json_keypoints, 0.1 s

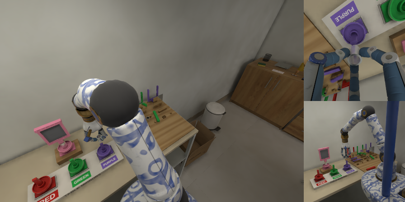R 496 90 1031, 1 0 -100, 87 49 1, 21, tips 0 -18 146, 17 9 146, -16 9 146. Base. Camera 9 101 1618, 62 -45 -65, -59 -81 0
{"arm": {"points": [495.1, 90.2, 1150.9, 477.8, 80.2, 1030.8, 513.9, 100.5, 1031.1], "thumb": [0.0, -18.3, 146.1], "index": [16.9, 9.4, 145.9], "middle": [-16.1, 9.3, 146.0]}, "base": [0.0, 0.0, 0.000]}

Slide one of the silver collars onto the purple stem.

{"arm": {"points": [492.2, 91.1, 1147.7, 481.3, 84.8, 1027.6, 504.5, 98.0, 1027.8], "thumb": [0.0, -10.5, 142.3], "index": [6.9, 4.2, 141.2], "middle": [-6.1, 3.8, 140.7]}, "base": [0.0, -0.2, 0.000]}
